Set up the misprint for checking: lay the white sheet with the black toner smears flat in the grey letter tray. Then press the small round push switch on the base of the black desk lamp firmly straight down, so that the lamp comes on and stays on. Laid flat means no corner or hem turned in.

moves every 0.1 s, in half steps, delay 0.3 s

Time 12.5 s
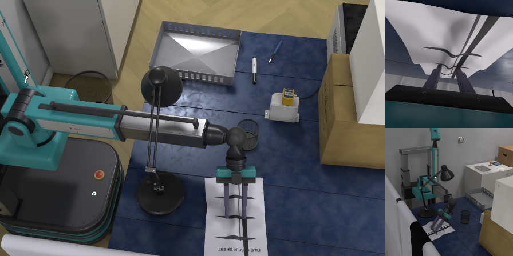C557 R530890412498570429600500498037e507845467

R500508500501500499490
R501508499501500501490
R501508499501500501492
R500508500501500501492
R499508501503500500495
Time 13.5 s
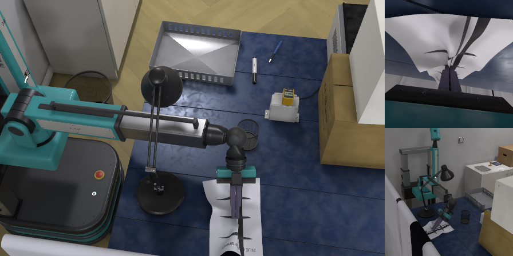C557 R530891412499571429600500498002e507845467

R486492503496498502500
R469476509489494503500
R445464528480488506500
R429464551476484508500
R432464574479482508500
R445460589486484506500
R460458597492488503500
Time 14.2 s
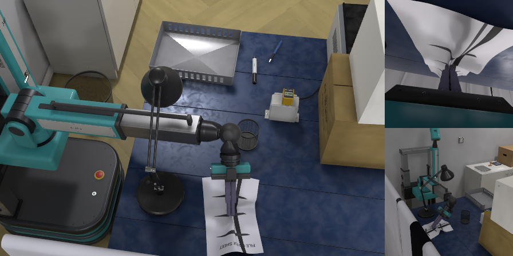C557 R525887414500565424600502502002e500844473

R468458600496490502500
R475458601500492500500
R477458602504492501500
R480460602506490500500
R480462602506490500500
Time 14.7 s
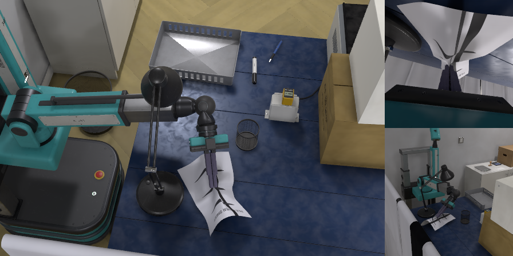C557 R512876437509555417599507516002e481842497

R480464605507490501500
R481466607510488501500
R481466607510488501500
R481470607510486501500
R483472608510484501500
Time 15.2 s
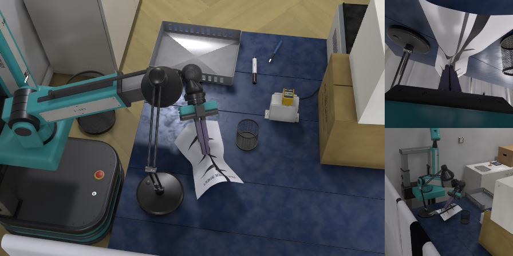C557 R506866464516559421597506525002e470831518

R481472609510482501500
R481474609509478503500
R486476611509476503500
R487480612509474503500
R490482615509470503500
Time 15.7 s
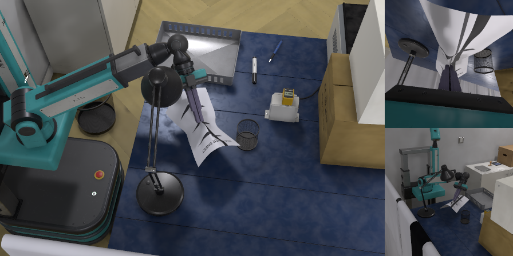C557 R501858492526566429592504538002e460821536

R494484616507466501500
R498486617506464500500
R501492617504462498500
R504496617504460498500
R507498617503460500500
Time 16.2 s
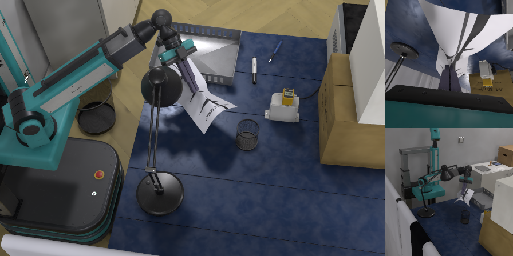C557 R498852521542570443580502560002e448814553

R507502620503460500500
R508508621503462500500
R508512619503462500500
R510520617501464501500
R505528613502466504500
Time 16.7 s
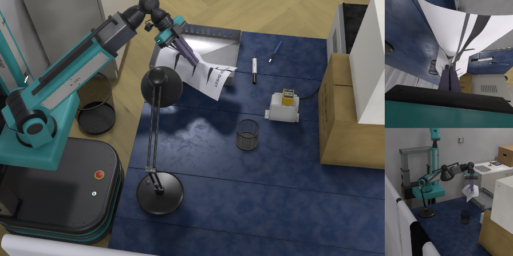C557 R499851552559571462554500584002e439812568

R505534602502472507500
R503534583503478508500
R504532559503486508500
R501526540503490506500
R501514523502494504500
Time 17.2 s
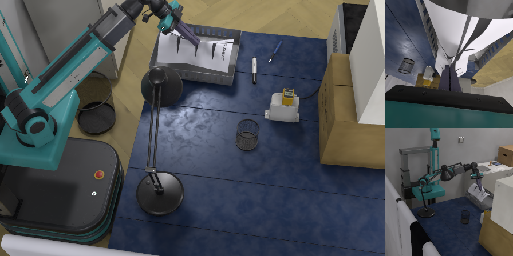C557 R501857582565573481527500596002e437816581

R499506510
R500502503
R500502500
hold
hold
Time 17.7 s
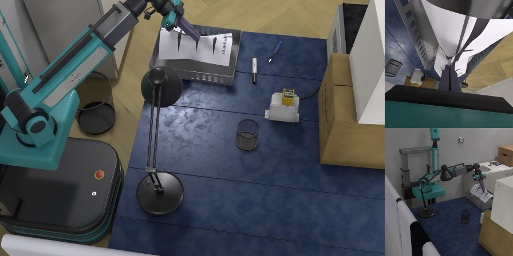C557 R502862591563577487520500598002e439818586

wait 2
R501516499
R501534499
R503550497
R503558497
R501566499501502501500
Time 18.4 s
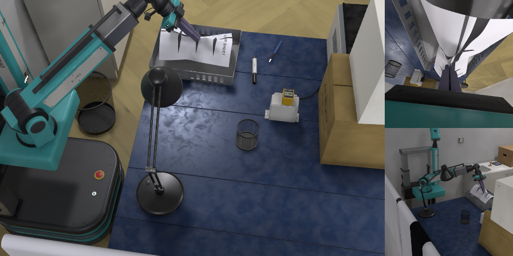C557 R502865591563577487520500598002e439819586

R500564500
R500558500
R500550500
R500538500
R500530500
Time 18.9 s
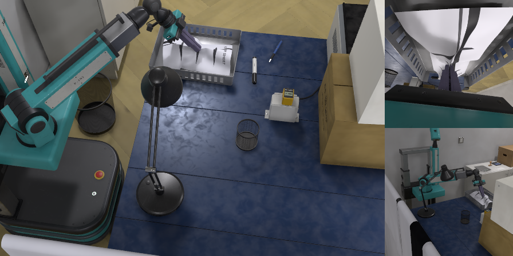C557 R502880591563577487521500598002e439832585

R500520500
R500514500500500500540
R500506500500500500540
R500502500500500500540
R500500500500500500540
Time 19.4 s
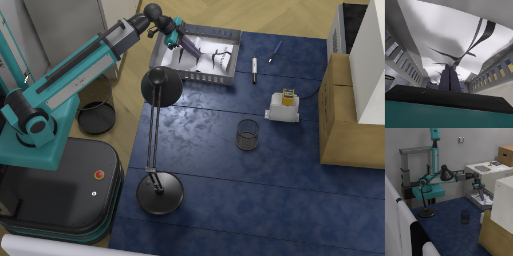C557 R502889591563577487521500598002e439840585

R500500500500500500540
R500500500500500500526
hold
hold
hold
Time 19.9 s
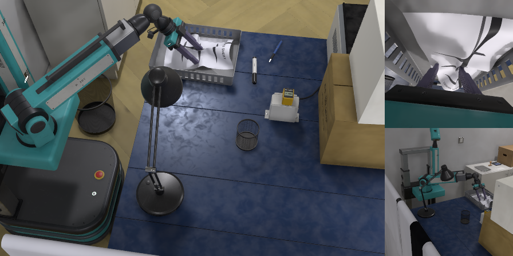C557 R502889591563577487521500598070e439841585

hold
R500502500
R500506500
R500508500
R500508500
R500500500
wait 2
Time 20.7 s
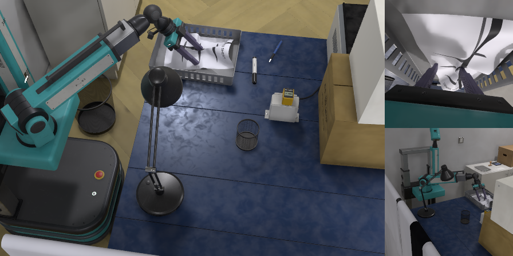C557 R502890591563576487521500598070e439841585

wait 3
R500502497500500500505
R497504494500500500512
R494504489
R490504485500500500515
R490504482
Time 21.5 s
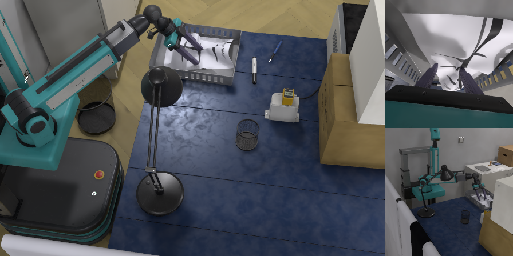C557 R502890591563577487520499598070e439841585

R488504480
R490504482500500503500
R491504486
R496504490
R497502494
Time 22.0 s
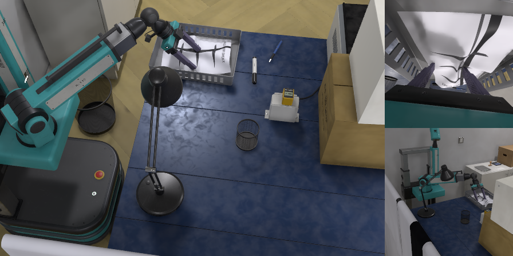C557 R499890587564576487520499598090e436842582

R500490497
R501474499
R501456499
R500446500
R500454500
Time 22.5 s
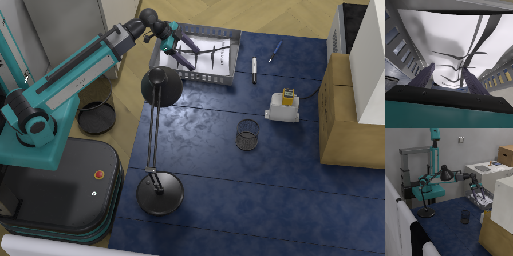C557 R498888585563577487520500598090e435841580

R500468500
R501486499
hold
R500498500
hold
